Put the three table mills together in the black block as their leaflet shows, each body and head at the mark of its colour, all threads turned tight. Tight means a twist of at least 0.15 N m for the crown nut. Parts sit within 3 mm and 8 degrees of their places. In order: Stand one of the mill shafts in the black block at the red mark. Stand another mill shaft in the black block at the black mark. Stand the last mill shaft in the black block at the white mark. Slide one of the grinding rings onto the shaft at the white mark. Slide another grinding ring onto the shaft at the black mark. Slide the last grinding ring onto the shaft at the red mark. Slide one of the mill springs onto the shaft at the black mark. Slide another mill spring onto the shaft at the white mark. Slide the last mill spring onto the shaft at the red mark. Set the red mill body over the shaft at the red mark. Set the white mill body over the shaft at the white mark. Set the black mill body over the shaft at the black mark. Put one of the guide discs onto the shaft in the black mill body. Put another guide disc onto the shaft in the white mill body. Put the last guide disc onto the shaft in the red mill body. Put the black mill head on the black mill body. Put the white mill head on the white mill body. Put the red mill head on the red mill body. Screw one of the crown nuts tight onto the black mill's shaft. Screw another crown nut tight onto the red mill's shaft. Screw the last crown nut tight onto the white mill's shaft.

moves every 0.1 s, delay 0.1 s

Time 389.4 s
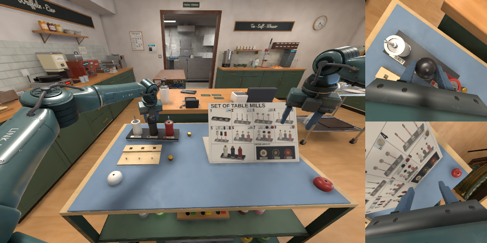C531 R604556343509599515582501443062e616516263 L457583397486593535593500537048e423526316

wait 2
L500501500
L500502500
L500502500
hold
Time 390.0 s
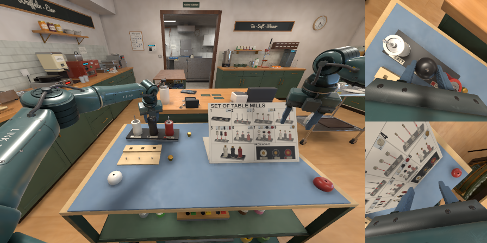C531 R604556344509599515582501443062e616516263 L457584397486593535593500537048e423527316

hold
L499502500500500499515
hold
hold
hold
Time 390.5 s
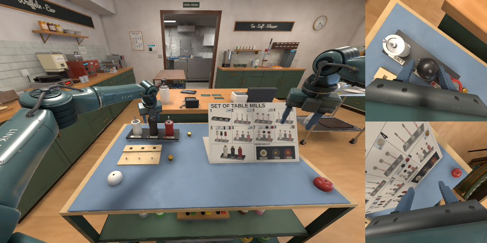C531 R604556343509599515582501443062e616516263 L457584397487593535593499537062e422527316

hold
hold
L501495498
L502486494
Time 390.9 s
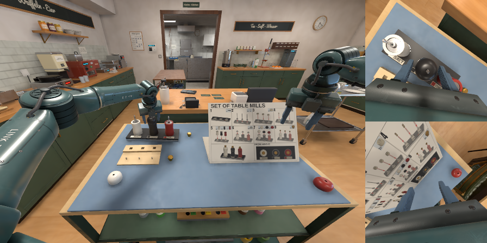C531 R604556343509599515582501443062e616516263 L457584397487593535593500537063e422527316

L504473488
L505461482
L501466471499499500500
L492485459499498501500
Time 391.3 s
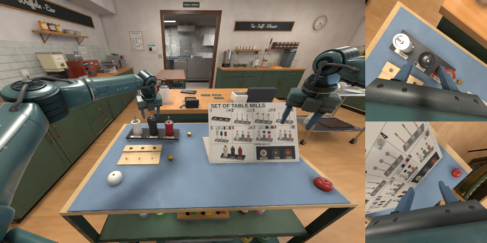C531 R604556343509599515582501443062e616516263 L459571391487593536593499537063e420522314

L485505452499497501503
L482517451500496500500
L481522451499496500500e463505477
L481524451499496500500e466506476
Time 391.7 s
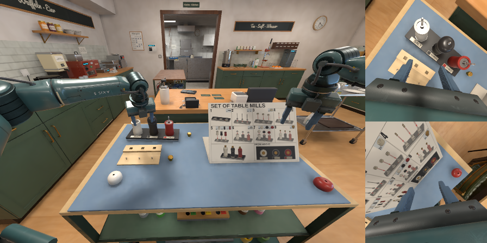C531 R604556343509599515582501443062e616516263 L453573371485592535591500541066e405520306

L481523451499496500500
L480524451499496500500
L480524451499496500500
L481524451499496500503
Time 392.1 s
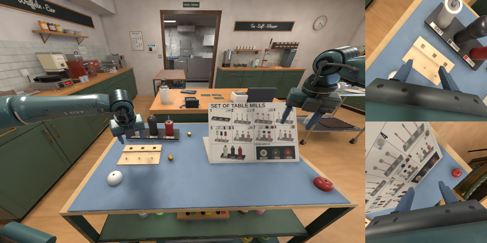C531 R604556343509599515582501443062e616516263 L445583351483592534589500546066e391524295

L481523451499496500500
L482523452499496500500
L484519458499497500500
L488514469500498500500
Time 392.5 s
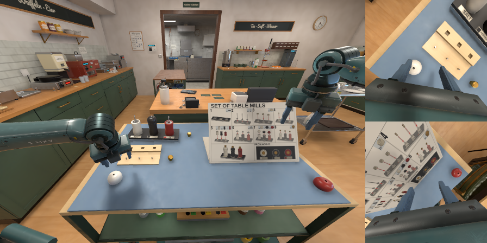C531 R604556343509599515582501443062e616516263 L437592330481593533586500551069e380532283

L492509481
L497505492499499501500
hold
hold
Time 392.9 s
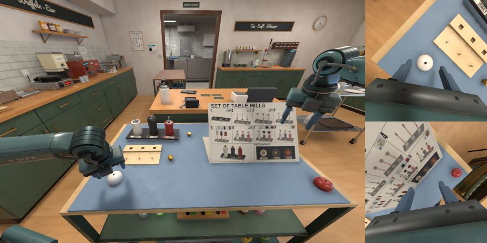C531 R604556344509599515582501443062e616516263 L434595323480593532585500552069e376536276

hold
L498508503
L496516505
L496523505e501501502
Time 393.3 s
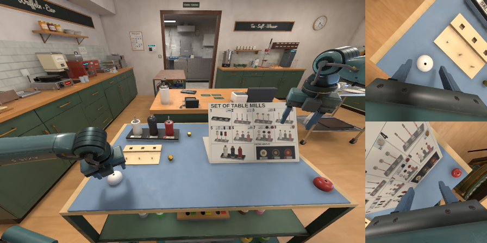C531 R604556344509599515582501443062e616516263 L434598324480593532585500552069e376536277

L498524503
L500520501
L500514500
L500507500
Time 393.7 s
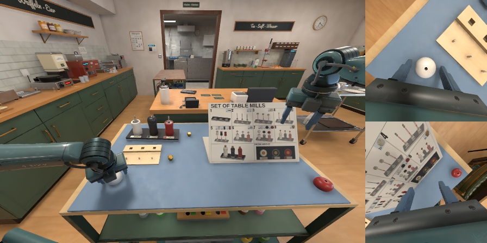C531 R604556343509599515582501443062e616516263 L433607325480593532585501552069e377537278

hold
hold
L500500499500500500460
L500500500500500500460
L500500500500500500460
